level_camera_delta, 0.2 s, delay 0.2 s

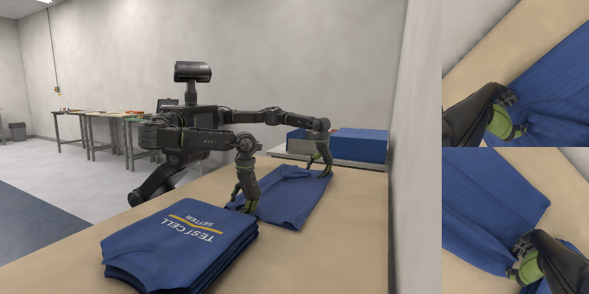R 59 368 801, -49 81 32, 68 59 -43, 32, tips 15 23 124, 21 70 125, 4 70 125, -13 71 121, -27 73 109. L 443 362 1151, -43 86 29, -72 -52 47, 47, tips 15 -16 125, 21 -78 125, 4 -78 126, -13 -78 121, -27 -80 109. Base. Camera 1202, 0 21 98, 100 0 0

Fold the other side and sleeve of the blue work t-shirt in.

R505501497490500484501t500499500i500500500m500501500r500500500l499500500 L503492497495504494503t500502500i500499500m500499500r500499500l500499500
